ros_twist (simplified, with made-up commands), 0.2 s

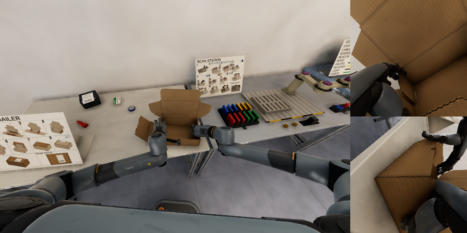R 551 -113 36, 68 -1 -73, 0 100 -1, 4, tips 18 40 122, 25 60 122, 6 61 123, -14 61 120. L 498 101 63, 24 4 -97, -95 -18 -24, 96, tips 17 29 113, 31 -119 115, 6 -125 114, -19 -121 112. Base. Head 4 50. Camera 125 5 666, 65 4 -76, 6 -100 0

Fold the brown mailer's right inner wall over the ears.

right_twist: {linear: {x: 0.000, y: 0.000, z: 0.000}, angular: {x: 0.00, y: 0.00, z: 0.00}}
right_gripper: {position: 0.000}
right_thumb: {thumb_x: 0.000, thumb_y: 0.000, thumb_z: 0.000}
right_index: {index_x: 0.000, index_y: 0.000, index_z: 0.000}
right_middle: {middle_x: 0.000, middle_y: 0.000, middle_z: 0.000}
right_ring: {ring_x: 0.000, ring_y: 0.000, ring_z: 0.000}
left_twist: {linear: {x: -0.008, y: 0.013, z: 0.119}, angular: {x: 0.00, y: 0.00, z: 0.00}}
left_gripper: {position: 0.096}
left_thumb: {thumb_x: 0.000, thumb_y: -0.003, thumb_z: 0.007}
left_index: {index_x: 0.000, index_y: 0.034, index_z: 0.021}
left_middle: {middle_x: 0.000, middle_y: 0.032, middle_z: 0.017}
left_ring: {ring_x: 0.004, ring_y: 0.040, ring_z: 0.025}
cmd_vel: {linear: {x: 0.000, y: 0.000}, angular: {z: 0.00}}
head: {pan: 0.00, tilt: 0.00}
